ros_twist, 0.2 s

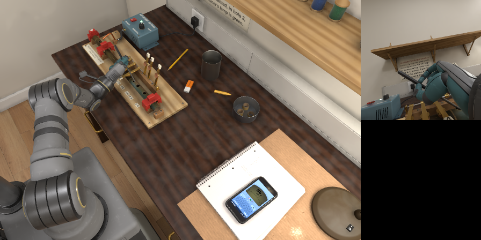R 461 480 112, 70 69 -18, 64 -51 57, 0, tips 15 30 91, 16 44 92, 6 37 53. Base. Camera 157 -303 884, 33 45 -83, 80 -60 0

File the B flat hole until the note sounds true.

twist: {linear: {x: 0.004, y: -0.001, z: 0.002}, angular: {x: 0.00, y: 0.00, z: 0.00}}
gripper: {position: 0.000}
thumb: {thumb_x: 0.000, thumb_y: 0.000, thumb_z: 0.000}
index: {index_x: 0.000, index_y: 0.000, index_z: 0.000}
middle: {middle_x: 0.000, middle_y: 0.000, middle_z: 0.000}
cmd_vel: {linear: {x: 0.000, y: 0.000}, angular: {z: 0.00}}
